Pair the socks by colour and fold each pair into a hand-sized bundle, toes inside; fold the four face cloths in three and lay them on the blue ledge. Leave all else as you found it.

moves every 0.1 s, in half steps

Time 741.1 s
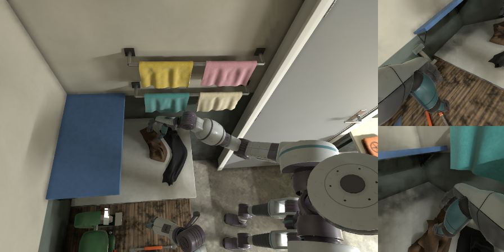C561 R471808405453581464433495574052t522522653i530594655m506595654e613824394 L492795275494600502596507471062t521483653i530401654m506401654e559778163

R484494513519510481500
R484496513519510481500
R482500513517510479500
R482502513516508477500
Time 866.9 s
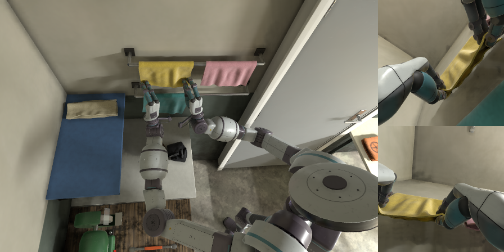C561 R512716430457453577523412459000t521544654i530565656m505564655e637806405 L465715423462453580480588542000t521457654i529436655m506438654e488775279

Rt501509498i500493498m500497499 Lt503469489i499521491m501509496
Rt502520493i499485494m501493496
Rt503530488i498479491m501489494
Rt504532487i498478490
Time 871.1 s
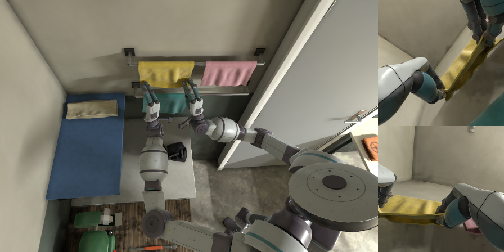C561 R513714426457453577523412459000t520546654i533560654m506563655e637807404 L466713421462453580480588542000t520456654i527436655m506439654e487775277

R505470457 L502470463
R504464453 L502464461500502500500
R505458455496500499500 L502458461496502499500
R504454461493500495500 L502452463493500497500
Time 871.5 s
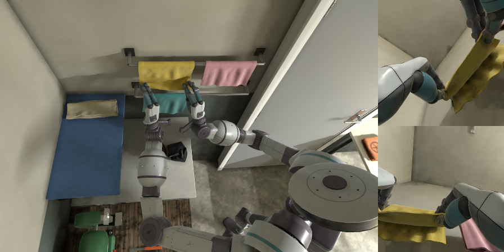C561 R514707417457454578522411460000t520546654i533560654m506563655e633809401 L466705413462455581481589541000t520456654i527436655m506439654e484774269

R504450465489500494500 L504448463489500496500
R504446465489500494500 L507444466487500494500
R505442467489500494500e454502477 L505440467487500494500e483478458
R505440469487500494500e450496480 L503440469487502494500e484474462
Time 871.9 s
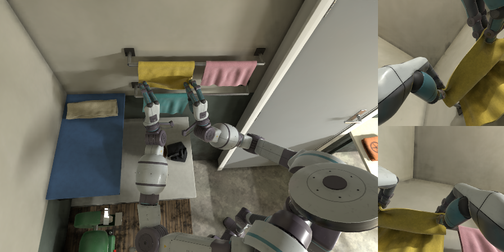C561 R514696410455463581518407467000t520546654i533560654m506563655e624810395 L467694406460463584484593533000t520456654i527436655m506439654e481771260

R503440471487498492500 L503440471487502494500e484474466
R504440473487498492500 L503440471487500494500e487474470
R504440473487500492500e440474494 L503440471487500494500e485470470
R505438471485500492500e445448525 L504436473485500492500e481458471
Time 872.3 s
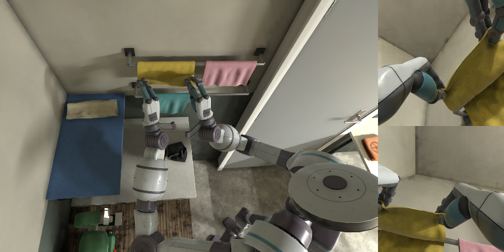C561 R515685405453472584513404476000t520546654i533560654m506563655e612807392 L467684401459472587488596525000t520456654i527436655m506439654e478765253

R504440473485500492500e454424552 L504440475483500493500e478446467
R504438477484500490500e451418547 L504438475483500493500e476434465
R502438477482500491500e446414541 L502438477483500493500e476422464
R502438475482498491500e442414532 L502438475485500492500e478412463
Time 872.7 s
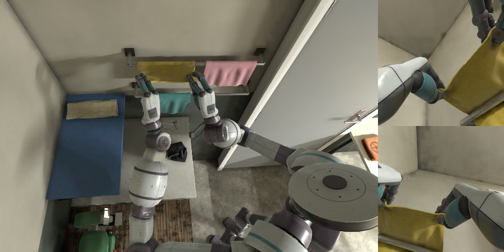C561 R515673400452485586507401487000t520546654i533560654m506563655e601791402 L468671396458485590494599513000t520456654i527436655m506439654e473752247

R502436475484498490500e447404533 L502436475485500492500m500507496
R502436477484498490500e454390540 L500436478483500493500
R505436479485500492500e457386536 L503436479485502492500
R505436481485500492500e462390527 L503436479485502492500
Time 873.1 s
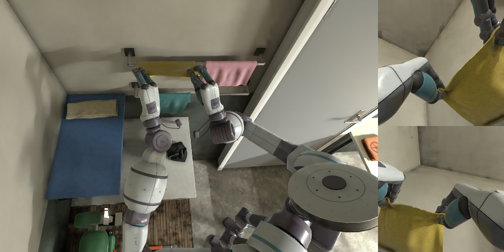C561 R516658395451499587501400499000t520546654i533560654m506563655e592769409 L468657391458499591499600501000t520456654i527436655m506439654e470733239

R503436479487498492500e468384526 L501436480485502494500
R503436481487498492500e476378526 L499434480487502494500
R504444485489500494500e475404510 L499446484489500494500
R502450488489500496500e470434493 L500450486489500496500
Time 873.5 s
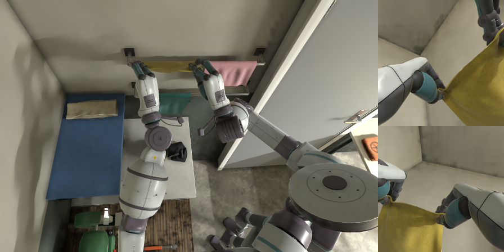C561 R516646391451509587496400507000t520546654i533560654m506563655e586746414 L469644387459509591503600492000t520456654i527437655m506439654e470716234

R501464492491498495500 L500464490491500495500
R499474494493498497500 L501472492493502497500
R499488496 L500488498
L500492500500500500500
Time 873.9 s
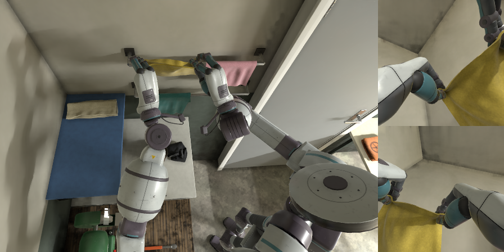C561 R516640389451514586493401512000t520546654i533560654m506563655e582740411 L469639385460514591505599487000t520456654i527437655m506439654e471708231

R500500502
hold
hold
L500500498
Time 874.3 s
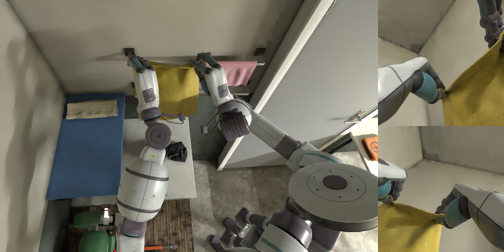C561 R516640390451514586494401512000t520546654i533560654m506563655e582740411 L469639386460514591505599488000t520456654i527437655m506439654e471708231

hold
hold
hold
hold
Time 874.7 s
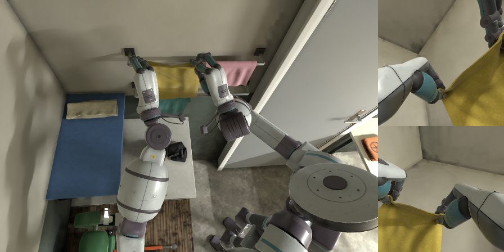C561 R516640390451514586494401512000t520546654i533560654m506563655e582740411 L469639385460514591505599488000t520456654i527437655m506439654e471708231

hold
hold
hold
hold
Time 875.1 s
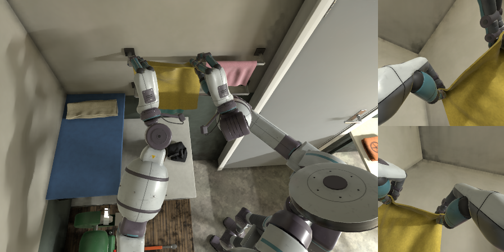C561 R516640390451514586494401512000t520546654i533560654m506563655e582740411 L469639385460514591505599488000t520456654i527437655m506439654e471708231

hold
hold
hold
hold
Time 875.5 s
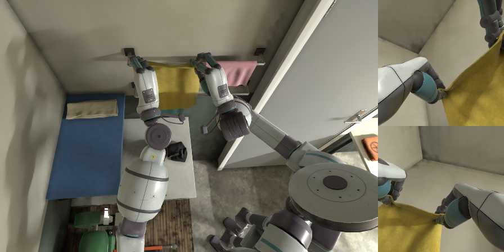C561 R516640390451514586494401512000t520546654i533560654m506563655e582740411 L469639385460514591505599488000t520456654i527437655m506439654e471708231

hold
hold
hold
hold
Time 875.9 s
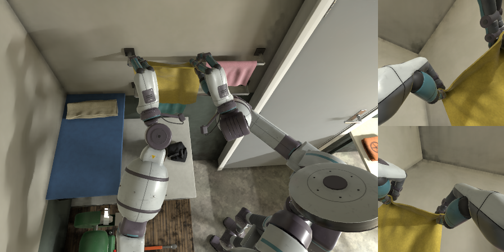C561 R516640390451514586494401512000t520546654i533560654m506563655e582740411 L469639385460514591505599488000t520456654i527437655m506439654e471708231

hold
hold
hold
hold
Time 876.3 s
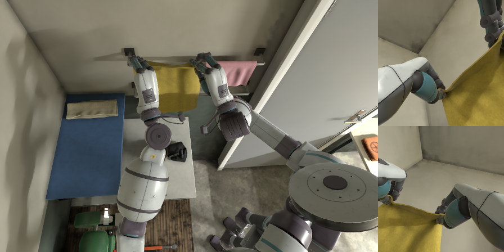C561 R516640390451514586494401512000t520546654i533560654m506563655e582740411 L469639385460514591505599488000t520456654i527437655m506439654e471708231

hold
hold
hold
hold
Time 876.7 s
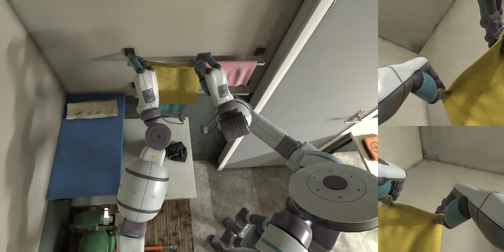C561 R516640390451514586494401512000t520546654i533560654m506563655e582740411 L469639385460514591505599488000t520456654i527437655m506439654e471708231

hold
hold
hold
hold
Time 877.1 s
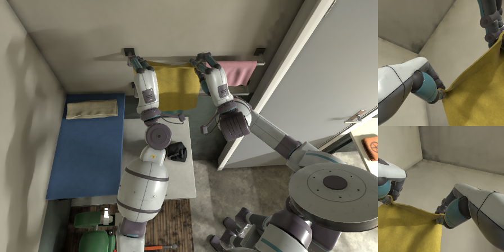C561 R516640390451514586494401512000t520546654i533560654m506563655e582740411 L469639385460514591505599488000t520456654i527437655m506439654e471708231

hold
hold
hold
hold
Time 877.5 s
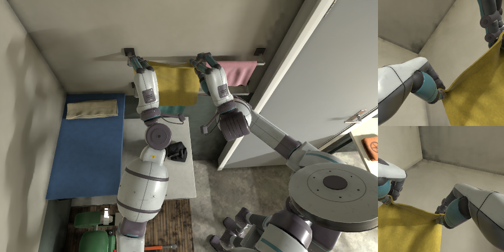C561 R516640390451514586494401512000t520546654i533560654m506563655e582740411 L469639385460514591505599488000t520456654i527437655m506439654e471708231

hold
hold
R490502500500500498500 L489502498498500498500
R479504497498500498500 L477504498
